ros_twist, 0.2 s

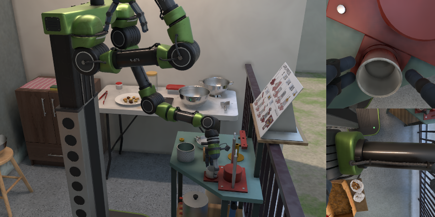R 237 -246 1569, 0 0 -100, 100 0 0, 126, tips 0 -75 146, 12 74 147, -12 74 147. L 576 -36 847, -1 2 -100, 36 -93 -2, 65, tips 0 41 145, 12 -41 146, -12 -41 146. Base. Camera 607 -1381 1762, -18 90 -40, 98 20 -1

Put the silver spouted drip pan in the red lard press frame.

right_twist: {linear: {x: 0.000, y: 0.000, z: 0.000}, angular: {x: 0.00, y: 0.00, z: 0.00}}
right_gripper: {position: 0.126}
right_thumb: {thumb_x: 0.000, thumb_y: 0.000, thumb_z: 0.000}
right_index: {index_x: 0.000, index_y: 0.000, index_z: 0.000}
right_middle: {middle_x: 0.000, middle_y: 0.000, middle_z: 0.000}
left_twist: {linear: {x: 0.001, y: 0.006, z: 0.113}, angular: {x: 0.00, y: 0.00, z: 0.00}}
left_gripper: {position: 0.065}
left_thumb: {thumb_x: 0.000, thumb_y: 0.000, thumb_z: 0.000}
left_index: {index_x: 0.000, index_y: 0.000, index_z: 0.000}
left_middle: {middle_x: 0.000, middle_y: 0.000, middle_z: 0.000}
cmd_vel: {linear: {x: 0.000, y: 0.000}, angular: {z: 0.00}}
